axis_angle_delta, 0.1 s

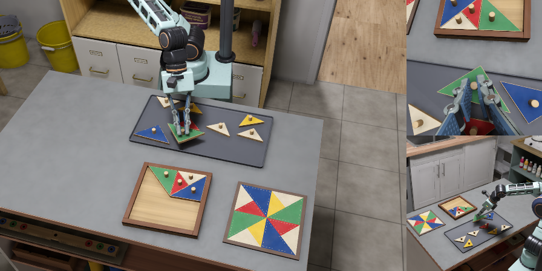R 475 18 75, 47 11 -87, 22 -97 0, 11. Camera 1375 163 1074, -66 -6 -75, -8 100 -1

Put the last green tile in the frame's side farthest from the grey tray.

position: 4.2 0.0 1.2; rotation: 0.01 -0.10 -1.00 5.0; gripper: 0.0
